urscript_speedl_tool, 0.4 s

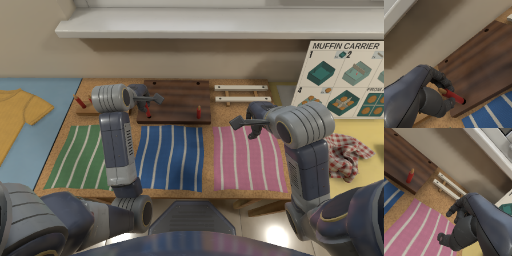R 177 468 268, 0 100 0, 1 0 100, 23, tips 15 20 125, 15 74 125, 6 44 74, -10 40 66, -21 39 60. L -174 527 391, 0 100 6, -1 6 -100, 8, tips 15 -36 123, 23 -60 125, 6 -58 124, -10 -42 56, -22 -42 51. Base. Head 0 60. Camera 622, 0 87 50, 100 0 0

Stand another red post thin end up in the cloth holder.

speedl(in_tool([0.000, 0.000, 0.000, 0.00, 0.00, 0.00]), a=5) # right
rq_move(192) # right
set_thumb([0.000, 0.000, 0.000]) # right
set_index([0.000, 0.000, 0.000]) # right
set_middle([0.000, 0.000, 0.000]) # right
set_ring([0.000, 0.000, 0.000]) # right
set_little([0.000, 0.000, 0.000]) # right
speedl(in_tool([-0.002, 0.004, 0.062, 0.00, 0.00, 0.00]), a=5) # left
rq_move(255) # left
set_thumb([0.000, 0.000, 0.000]) # left
set_index([0.000, 0.000, 0.000]) # left
set_middle([0.000, 0.000, 0.000]) # left
set_ring([0.000, 0.000, 0.000]) # left
set_little([0.000, 0.000, 0.000]) # left
set_base([0.000, 0.000, 0.000])
set_head([0.00, 0.00])
